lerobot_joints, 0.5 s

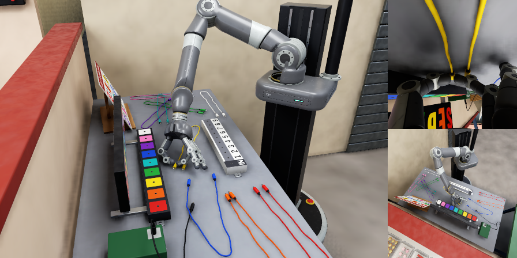R joints 86 64 47 117 -16 7 -149, 540 -251 810, 58 26 -77, -21 96 16, 4, tips 0 -15 158, 30 110 168, 0 13 161, -30 104 172. Torso joints 778. Base. Camera 1370 367 1535, -74 -47 -48, -53 85 -1
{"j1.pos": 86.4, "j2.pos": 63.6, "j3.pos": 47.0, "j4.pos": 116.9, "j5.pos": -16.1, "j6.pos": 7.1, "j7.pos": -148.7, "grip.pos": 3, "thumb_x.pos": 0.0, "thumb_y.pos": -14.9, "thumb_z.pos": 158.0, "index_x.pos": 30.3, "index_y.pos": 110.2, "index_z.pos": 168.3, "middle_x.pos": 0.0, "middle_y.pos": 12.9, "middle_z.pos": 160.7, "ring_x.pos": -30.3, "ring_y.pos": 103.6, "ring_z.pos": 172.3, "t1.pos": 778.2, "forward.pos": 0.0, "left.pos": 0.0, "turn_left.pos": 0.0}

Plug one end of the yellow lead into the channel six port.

{"j1.pos": 86.9, "j2.pos": 59.7, "j3.pos": 48.3, "j4.pos": 118.6, "j5.pos": -16.0, "j6.pos": 8.4, "j7.pos": -147.6, "grip.pos": 0, "thumb_x.pos": 0.0, "thumb_y.pos": 5.1, "thumb_z.pos": 145.2, "index_x.pos": 30.3, "index_y.pos": 101.0, "index_z.pos": 174.1, "middle_x.pos": 0.0, "middle_y.pos": -18.2, "middle_z.pos": 137.8, "ring_x.pos": -30.3, "ring_y.pos": 94.6, "ring_z.pos": 176.6, "t1.pos": 778.3, "forward.pos": 0.4, "left.pos": 0.0, "turn_left.pos": 0.0}
